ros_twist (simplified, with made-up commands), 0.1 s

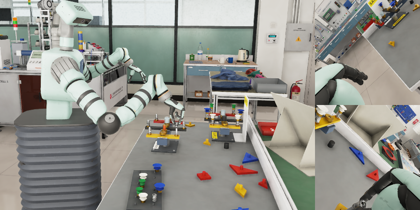R 533 -276 964, 1 0 -100, 90 -43 1, 4, tips 13 25 104, 14 47 106, 6 37 53. L 400 412 1038, 0 0 -100, -98 17 0, 81, tips 13 10 103, 18 -89 104, 3 -90 105. Base. Camera 252 -1683 1382, 13 96 -23, 99 -13 1

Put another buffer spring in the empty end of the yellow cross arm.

right_twist: {linear: {x: -0.002, y: -0.001, z: -0.031}, angular: {x: 0.00, y: 0.00, z: 0.00}}
right_gripper: {position: 0.000}
right_thumb: {thumb_x: 0.000, thumb_y: 0.000, thumb_z: 0.000}
right_index: {index_x: 0.000, index_y: 0.000, index_z: 0.000}
right_middle: {middle_x: 0.000, middle_y: 0.000, middle_z: 0.000}
left_twist: {linear: {x: 0.000, y: 0.000, z: 0.000}, angular: {x: 0.00, y: 0.00, z: 0.00}}
left_gripper: {position: 0.081}
left_thumb: {thumb_x: 0.000, thumb_y: 0.000, thumb_z: 0.000}
left_index: {index_x: 0.000, index_y: 0.000, index_z: 0.000}
left_middle: {middle_x: 0.000, middle_y: 0.000, middle_z: 0.000}
cmd_vel: {linear: {x: 0.000, y: 0.000}, angular: {z: 0.00}}
